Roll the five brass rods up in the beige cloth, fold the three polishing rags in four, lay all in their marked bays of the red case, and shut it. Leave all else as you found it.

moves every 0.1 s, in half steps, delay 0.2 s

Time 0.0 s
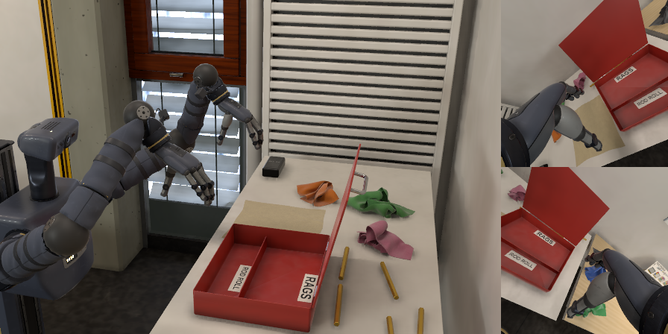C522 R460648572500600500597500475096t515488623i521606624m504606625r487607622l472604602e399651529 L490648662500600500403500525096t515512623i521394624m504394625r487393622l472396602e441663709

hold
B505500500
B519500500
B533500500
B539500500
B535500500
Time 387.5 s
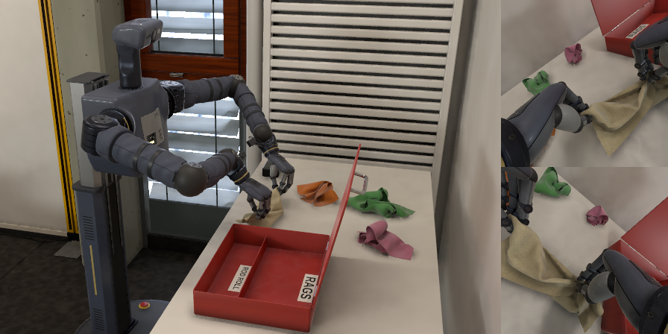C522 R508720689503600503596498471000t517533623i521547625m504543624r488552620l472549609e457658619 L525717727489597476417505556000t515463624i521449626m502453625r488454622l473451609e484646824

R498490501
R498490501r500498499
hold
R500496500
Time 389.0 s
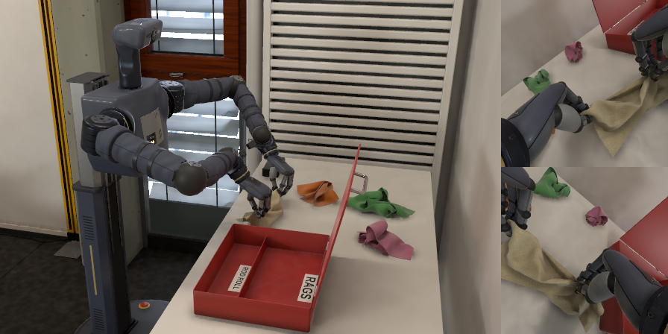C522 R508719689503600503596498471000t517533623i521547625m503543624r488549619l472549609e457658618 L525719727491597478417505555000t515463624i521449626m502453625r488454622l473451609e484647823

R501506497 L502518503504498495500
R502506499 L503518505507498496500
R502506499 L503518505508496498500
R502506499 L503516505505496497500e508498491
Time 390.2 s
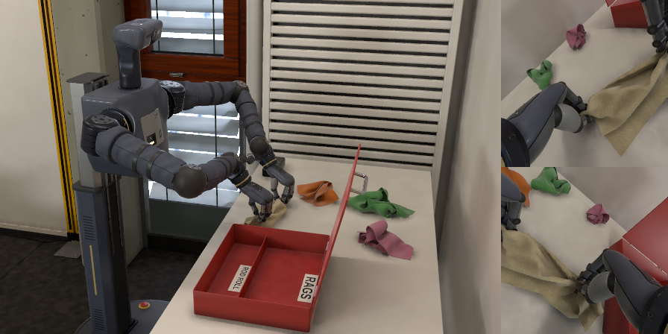C522 R509723688503600503596498471000t517533623i521547625m503543624r488549619l472549609e457659618 L527730732498600491413503549000t515463624i521449626m502453625r488454622l473451609e487651820

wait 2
Lr500499500
Lt502483493i500508497m502500498r500496500l498492502
L500498500t500505499i501486502m501483501r499477501l497482502
Lt500521500i500474500m501474501r499467501l500470500
L500498500t500525500i499473500m501473501r500476500
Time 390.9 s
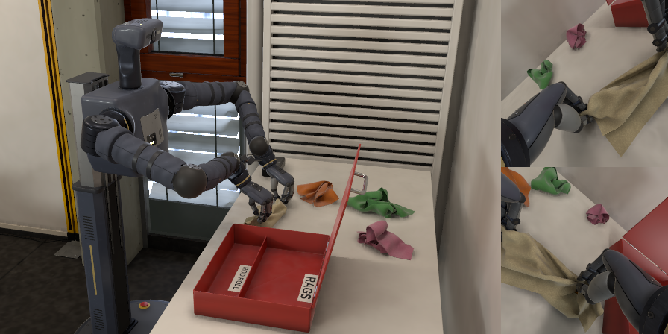C522 R509723688503600503596498471000t517533623i521547625m504543624r488549619l472549609e457659618 L527730732499600491413503549000t515463624i521449626m503451625r488451622l471448610e487651820

Lt500520501i499480498m501485499
Lt500508500i500491498m501491499r501495499l501494499
Lm500496499
Lr500497499
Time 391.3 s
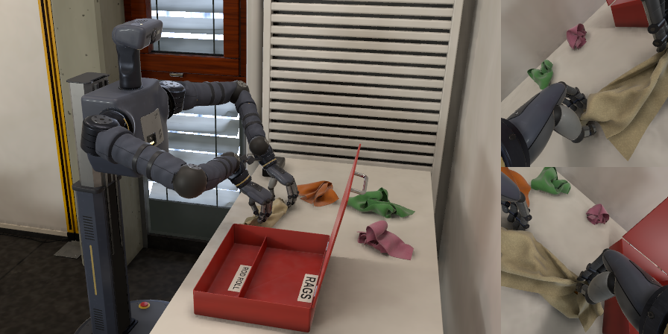C522 R509723688503600503596498471000t517533623i521547625m503543624r488549619l472549609e457659618 L527730732499600491413503549048t515486624i521422626m504424626r487424622l472421609e487651820

hold
hold
hold
L501492502
L499484503
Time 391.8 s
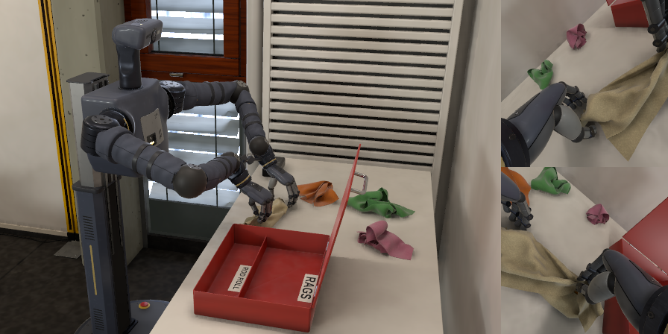C522 R509723688503600503596498471000t517533623i521547625m504543624r488549619l472549609e457659618 L527730732499600491413503549051t515486624i521420625m504421625r487420621l472419609e487651820

R500500500 L499478503
L499472503
L498470504
L498470504
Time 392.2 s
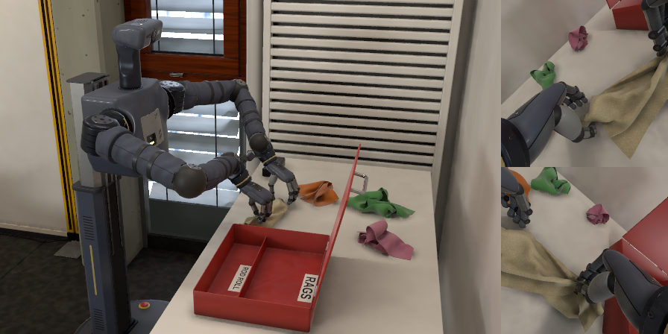C522 R509723688503600503596498471000t517533623i521547625m503543624r488549619l472549609e457659618 L527726732499600491413503549051t515486624i521420625m504421625r487420621l472419609e486649821

L495470503501500497500
L493470500
L490470499502500496500
L491472500501500495500
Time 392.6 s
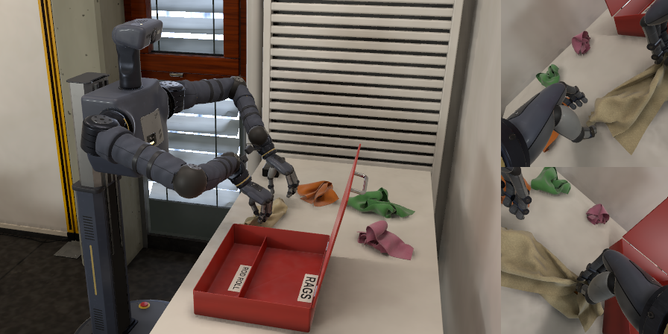C522 R509723688503600503596498471000t517533623i521547625m503543624r488549619l472549609e457659618 L527720733500600491413504549051t515486624i521420625m504421625r487420621l472419609e484647823

L493478500
L493484500501500497500
hold
L500498500
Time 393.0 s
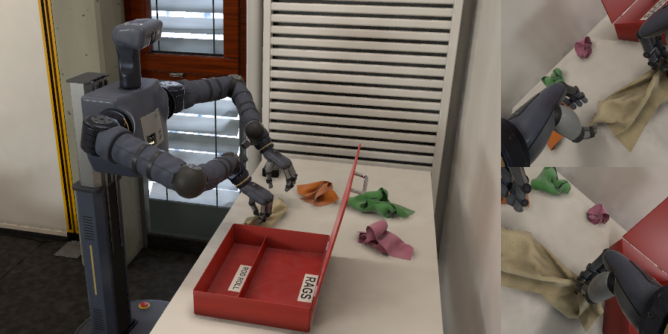C522 R509723688503600503596498471000t517533623i521547625m503543624r488549619l472549609e457659618 L525714733503600492413506549051t515486624i521420625m504421625r487420621l472419609e483646825

hold
hold
L490502499500498500500t500495500i500504500m500504500r500504500l500504500
L478506499503496501500i500505500r500505500
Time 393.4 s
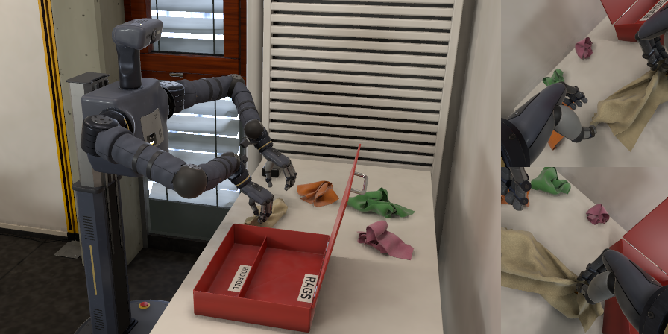C522 R509723688503600503596498471000t517533623i521547625m503543624r488549619l472549609e457659618 L525714733503600492413507549051t515486624i521420625m504421625r487420621l472419609e483645825

R499498498 L469510499503494501500t500499500i500501500m500501500
L464514498503492501500t500489499i500505500m500502500e506502494
R499498498 L464518498504492500500t500498500i500502500
R499500498 L468520496504492500500t500488498i500507499m500503499
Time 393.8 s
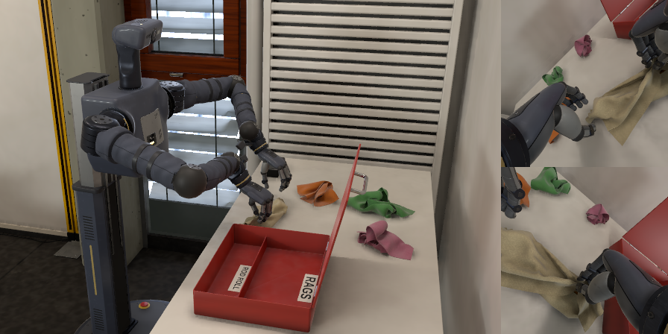C522 R509722688503600503596498471000t517533623i521547625m503543624r488549619l472549609e457659618 L520715733503600494411506546044t515483624i521424625m504424625r487425621l472422609e483646825

R500500496 L470522496504492500500t500503500i500499500m500501500
L472524495503494501500
L476526495503496501500
R499498498 L481526495i500499500
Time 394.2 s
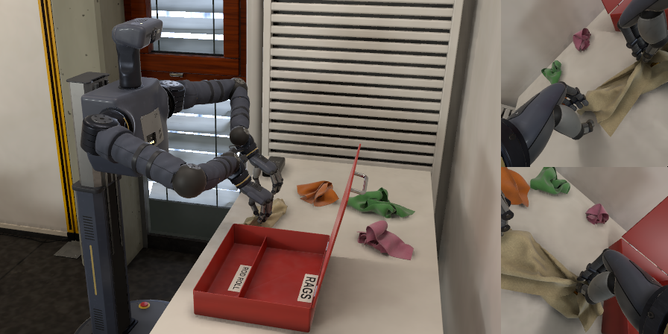C522 R509722687503600503596498471000t517533623i521547625m503543624r488549619l472549609e456659618 L513720732504600497409505541034t515476623i521428625m504426625r487425621l472423609e485648822

R501498497 L485526495501498502500
L491524496501498502500
R501500497 L495524499
R500500496 L497522499
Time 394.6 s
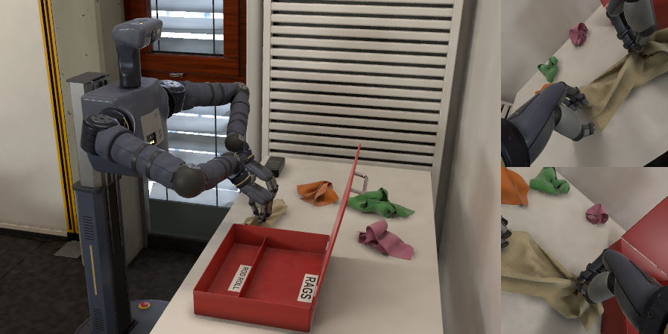C522 R509722687503600503596498471000t517533623i521547625m503543624r488549619l472549609e456659617 L509726731503600498408503539039t515480624i521426625m504426625r487425621l472423609e487652820

L498518501
L500514500
L500512500
L499510498
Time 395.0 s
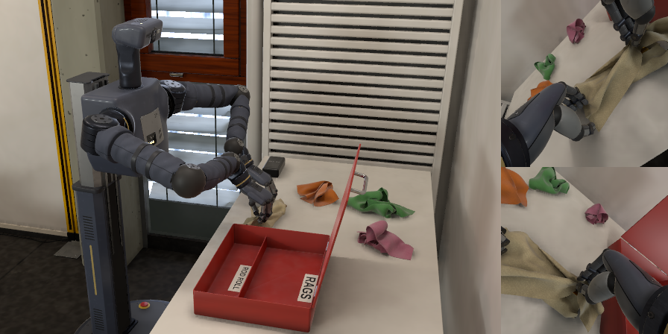C522 R509722686503600503596498471000t517533623i521547625m503543624r488549619l472549609e456659617 L508730731503600498408503539039t515480624i521426625m504426625r487425621l472423609e488655818

L499508498
hold
hold
hold
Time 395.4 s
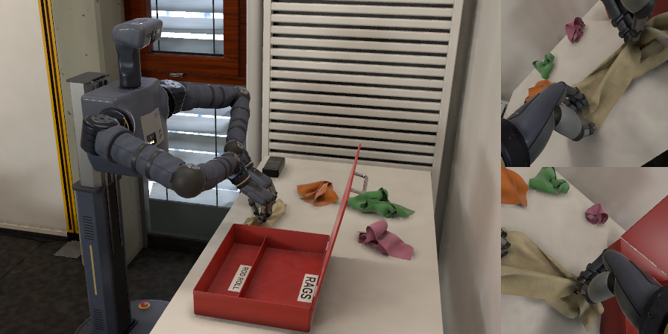C522 R509722686503600503596498471000t517533623i521547625m504543624r488549619l472549609e456659617 L508732731503600498408503539039t515480624i521426625m504426625r487425621l472423609e488656818

Lt500501501i500499501
Lt500497500i500503500m500504500r500504500l500504500
Lt500496500i500504500r500505500l500505500
L501504502t500495500i500505500m500504500l500505500
Li500505500m500504500r500505500l500505500
Lt500496500i500505500m500504500r500505500l501505500
Lt500496500i500505500m500504500l501505500
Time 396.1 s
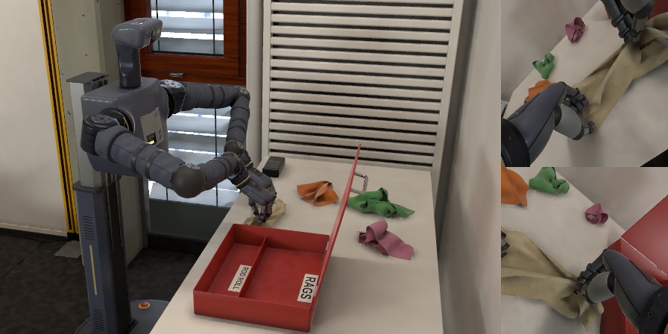C522 R509722686503600503596498471000t517533623i521547625m504543624r488549619l472549609e456659617 L508732731503600498408503539033t515477624i521430625m504430625r487429621l472427609e488656818

Lt500496500i500505500m500504500r500505500l500505500
Lt500496500i500505500m500504500r500505500l500505500
Lt500496500i500505500m500504500l500505500
Lt500496500i500505500m500504500r500505500l500505500
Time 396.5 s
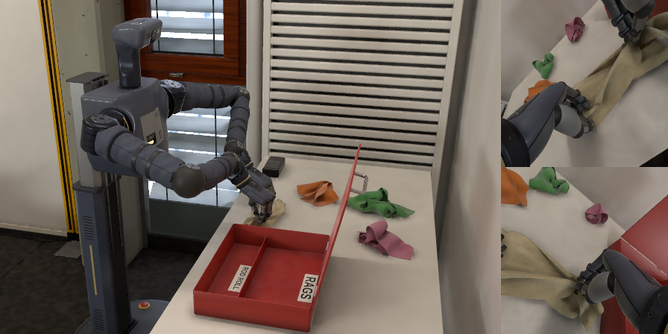C522 R509722686503600503596498471000t517533623i521547625m503543624r488549619l472549609e456659617 L508732731503600498408503539024t515474624i521436625m504434625r487435621l473433609e488656818

Lt500496500i500505500m500504500r500505500l500505500
Lt500496500i500505500m500504500r500505500l500505500
Lt500496500i500506500m500504500r500505500l500505500
Lt500496500i500506500m500504500r500505500l500505500
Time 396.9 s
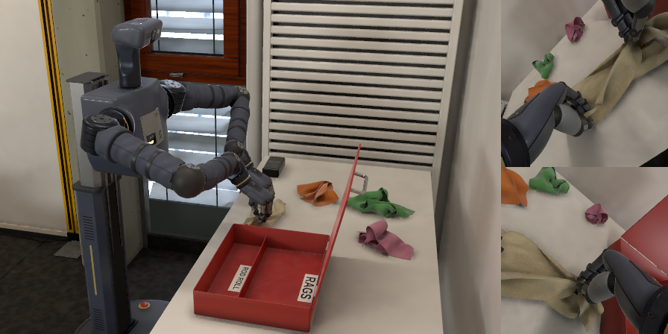C522 R509722686503600503596498471000t517533623i521547625m503543624r488549619l472549609e456659617 L508732731503600498408503539014t515470624i521441626m504439625r487441622l472439609e488656818

Lt500496500i500506499m500504500r500505500l500506500
Lt500495500i500507499m500505500r500505500l500506500
Lt500495500i500506499m500505500r500505500l501506500
Lt500495500m500505500r500505500
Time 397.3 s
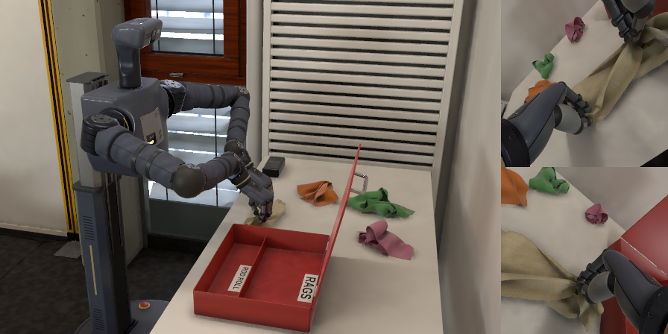C522 R509722686503600503596498471000t517533623i521547625m503543624r488549619l472549609e456659617 L508732731503600498408503539004t515465624i521448626m504444625r487447622l472446609e488656818

Lt500494500m500505500
Lt500498500i500501500m500505500
Lt500493498i499505498m500502499
Rt503534483 Lt501487496i499507497m500503498
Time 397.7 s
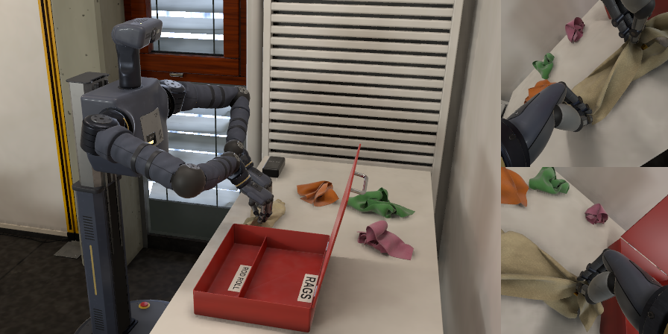C522 R509722686503600503596498471000t517533623i521547625m503543624r488549619l472549609e456659617 L508732731503600498408503539000t515464625i521450625m504449626r487453622l473451609e488656818

R502498499t502527488i498482491m502494497r500501501 L502498499t501482494i499510496m500504497
R502498499498500501500t501522491i498485492m501496497 L503488498t502481493i499511495e507486496
R504496500498498501500t501518493i498487494m501497498 L509472495502502499500m501505497e506480499
R504492500498496501500t500515495i499488495 L510462494
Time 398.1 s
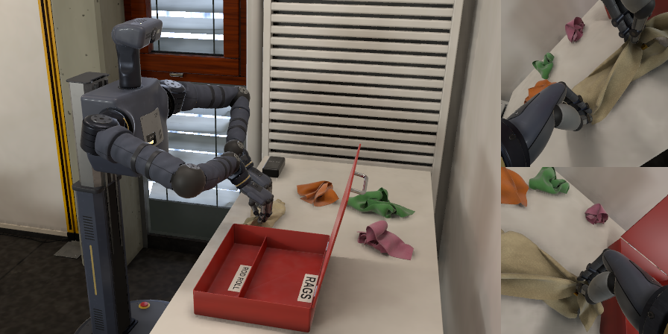C522 R509722686503600503596498471000t517533623i521547625m503543624r488549619l472549609e456659617 L508731731503600498408503539000t515463625i522450626m504449626r487453622l473452609e488656818

R504492500497496502500t500513496i498489495m501498499r500501501 L513460495500502500500i497511496
R504494500t500512496i498490495 L518462495500504500500
R507494500498498501500t501511496i502491496 L519464494500504500500
R509496500498496501500t501511497m501498499 L521468493501504502500t502482494
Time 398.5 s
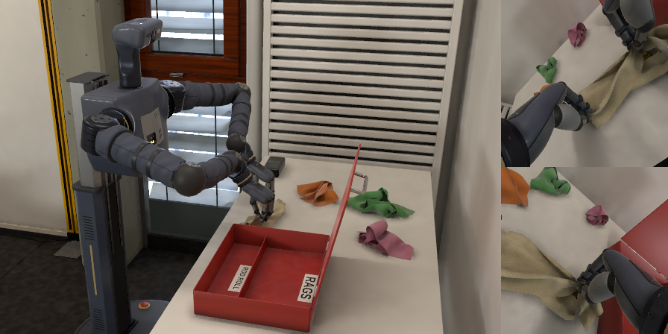C522 R510721686502600501596499473000t515532623i518547624m503544624r488550620l472549609e457657617 L511724730503600499408503540000t515462625i523450625m504449626r487453622l473452609e488651818

R509496500498494501500t501510497i500491496r500499500 L525470491501504502500
R508496498i498492497 L529470490501504502500
R508496498500496500500 L533472490501504502500
R511498499501496502500t500509498 L537472488499504503500
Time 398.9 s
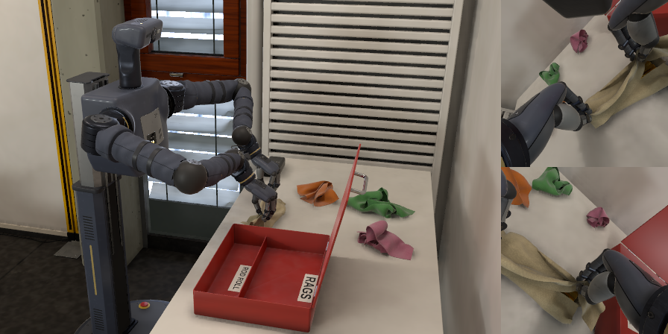C522 R512720686501600500597499476000t516532623i522546624m504545625r488551621l472549609e457656618 L515717728502600499410502543000t514462625i521450625m504449625r487453622l473452609e489648818

R512498498501496502500 L538478490501504502500e510482490
R512498498500494500500 L538482490501506502500e511482487
R512498498500494500500 L540488489e511488487
R512498498501496502500 L540494489501502502500
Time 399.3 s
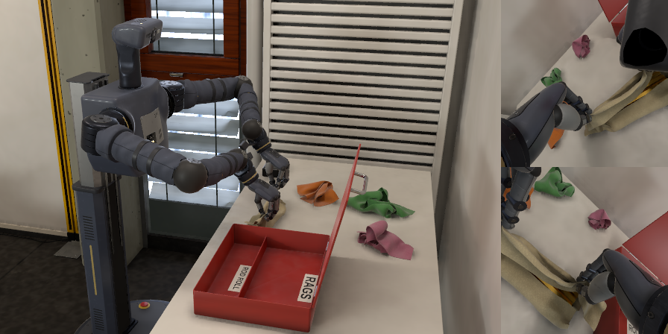C522 R514719686500600500598500479000t516532623i522546624m504545625r488550621l472549609e457655618 L523711726500600500411500546000t514462625i521450625m504449625r487453622l473452609e491644816

R514500497501496502500 L537500488
R517504497501496502500 L540504486501500502500
R519506496502496503500 L541508488
R517508497502496503500 L541510488501500502500
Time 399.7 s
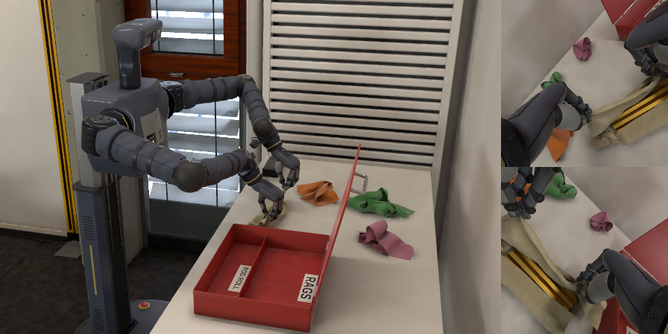C522 R517719685499600501598501482000t516532623i522546624m504545625r488550621l472549609e457655617 L532710724499600501412499548000t514462625i521450625m504449625r487453622l473452609e494642812

R516508496499496503500 L540512486501500502500
R516510496499496503500 L539514487502500503500
R516510496501496502500 L535516489
R514510497501496502500 L532516488501500502500e512500477
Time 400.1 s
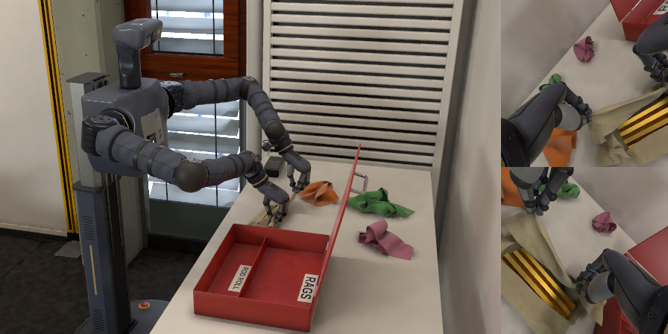C522 R521721684496600501599504486000t516532623i522546624m504545625r488550621l472549609e458655618 L541712721497600502412496548000t514462625i521450625m504449625r487453622l473452609e497643807

R512512498499496503500 L529520490e513500474
R511514499501496502500 L527524491
R510516497501498502500 L526532492501500502500
R510514497501498502500 L523534492
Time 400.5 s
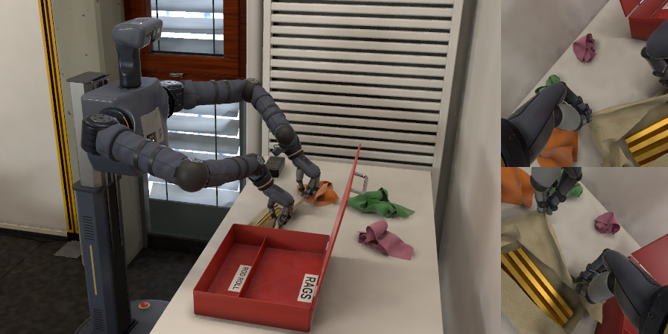C522 R524723683494600501599506489000t516532623i522546624m504545625r488550621l472549609e458655619 L548716718495600503412494548000t514462625i521450625m504449625r487453622l473452609e500644801

R508514498 L518532492
R503512498500498500500 L513524495
R502506499 L506514499
hold
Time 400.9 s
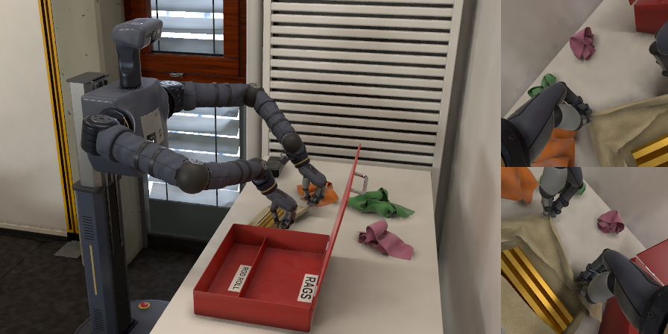C522 R526727683493600502599507490000t516532623i522546624m504545625r488550621l472549609e458657620 L553723716494600503412493548000t514462625i521450625m504449625r487453622l473452609e502647796

R500500500 L500500500
hold
hold
R500502500499500498500
R500502500500500496500t500507498i499497499m500501500r500502500l500503500
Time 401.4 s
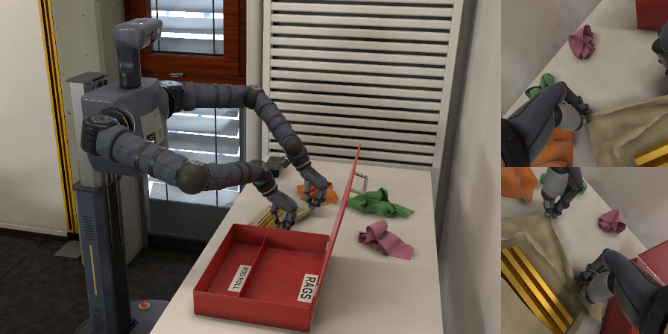C522 R527728683493600501599507491000t516532623i522546624m504545625r488550621l472549609e458658620 L554725716494600503412493548000t514462625i521450625m504449625r487453622l473452609e502648795

R498504501498500492500t500502500i500510502m500511501r500509501l499510501
R500506500499502489500t500496501i500517502m500521503r500514501l499517501
R500508500499502487500t500495501i500519501m500516500r500510500l500516500 L500500500501500502500
R500508500499502487500t500494501i500514499m500512500r500509500
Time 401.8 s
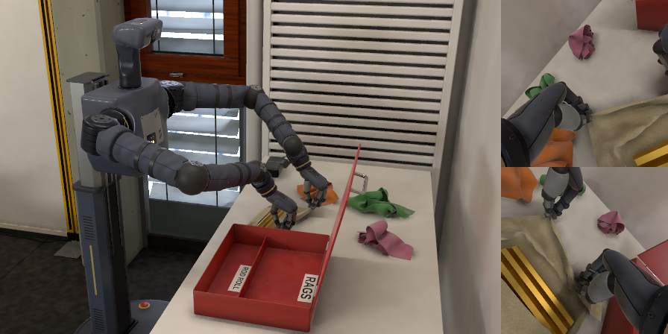C522 R527728683496600501600504491000t515533623i521547625m504547625r488552621l472552610e458658620 L554725716494600503412493548000t514462625i521450625m504449625r487453622l473452609e502648795

R498506501500500491500r500505500l501505499
R500504500499500494500t500499500m500503500
hold
hold
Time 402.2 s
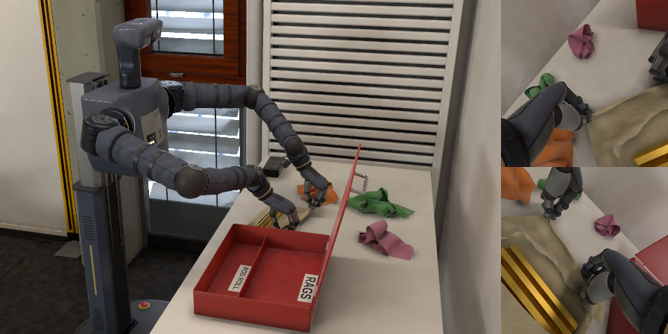C522 R527730683505600500599495490023t515527624i521566625m504565626r488565622l472568610e457660620 L554725716493600504412492548000t514462625i521450625m504449625r487453622l473452609e503648795

hold
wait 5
R499502498499502494500 L500502500
R499506498499502487500 L502504499
R500508500499502482500 L506506499
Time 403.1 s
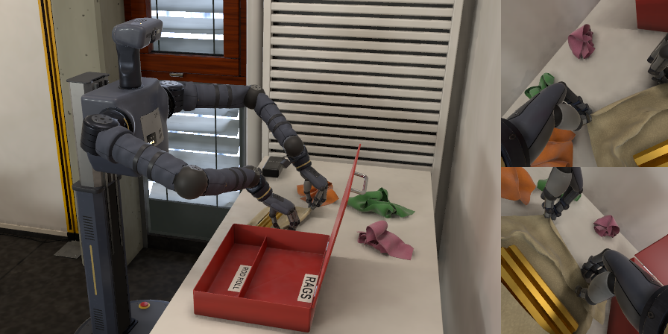C522 R527730683506600500599494490024t515527624i521567625m504566626r488566622l472569609e457661620 L554725716493600504412492548000t514462625i521450625m504449625r487453622l473452609e503648795

R503506498498502480500 L506508499
R507504496 L506508499
R513506495500500496500 L506508499
R520506491 L508506498
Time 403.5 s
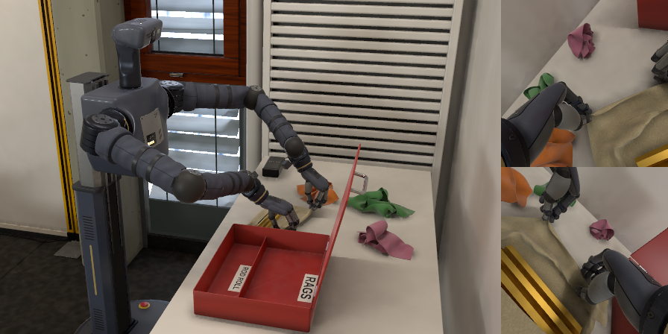C522 R528731683519598498598481489024t515528624i521567625m504566626r488567622l472569609e456664619 L555726716493600503412492548000t514462625i521450625m504449625r487453622l473452609e503649794

R522508490 L508506498
R524508489 L509506500
R524508489t499500500 L509506500
R524508489 L508504498499500498500
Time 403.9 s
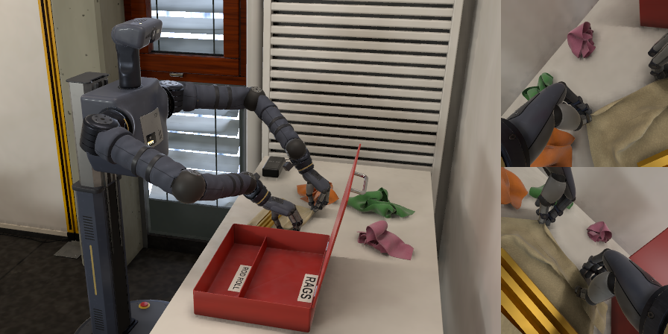C522 R531731681521598498597479489025t516527624i521567625m504566626r488567622l472569609e456664619 L557728716493600504412492548000t514462625i521450625m504449625r487453622l473452609e503650793

R524508489 L508504498
R524508489 L509504500499500498500
R522508490t499501501 L509504500498500497500
R522508490 L508506498497500495500
